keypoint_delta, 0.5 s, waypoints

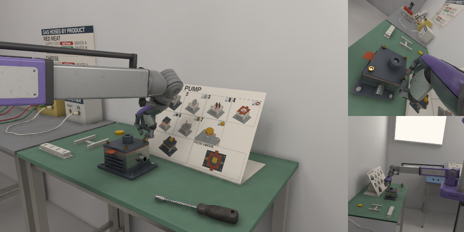R -104 307 906, -4 100 0, -62 -2 78, 4, tips 18 32 104, 18 64 105, 7 36 86, -8 32 78, -18 32 70. Base. Camera 1235, 0 25 97, 100 1 0

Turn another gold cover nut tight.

R493507500521499528504501484t500500500i500500500m500500500r500500500l500500501 B500500500
